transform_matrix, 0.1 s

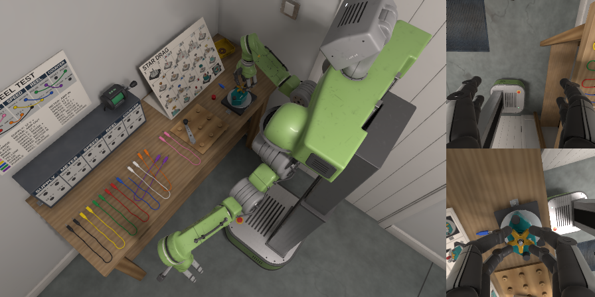R 461 -230 116, 0 1 -100, -98 22 0, 26, tips 19 -21 146, 18 21 146, -18 21 146, -18 -22 146. L 151 567 152, 1 -1 -100, 100 0 1, 126, tips 18 74 147, 18 -74 147, -18 -74 147, -18 74 147. Base. Camera -26 639 1309, 26 -39 -88, -79 -62 4
right matrix: -0.222 -0.975 0.000 0.461 -0.975 0.222 0.005 -0.230 -0.005 0.001 -1.000 0.116; gripper: 0.026; thumb: 0.019 -0.021 0.146; index: 0.018 0.021 0.146; middle: -0.018 0.021 0.146; ring: -0.018 -0.022 0.146
left matrix: -0.002 1.000 0.008 0.151 1.000 0.002 -0.006 0.567 -0.006 0.008 -1.000 0.152; gripper: 0.126; thumb: 0.018 0.074 0.147; index: 0.018 -0.074 0.147; middle: -0.018 -0.074 0.147; ring: -0.018 0.074 0.147
base: 0.000 0.000 0.000

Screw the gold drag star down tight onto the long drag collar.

right matrix: 0.270 -0.963 -0.003 0.466 -0.963 -0.270 0.004 -0.230 -0.005 0.002 -1.000 0.116; ring: -0.018 -0.021 0.146
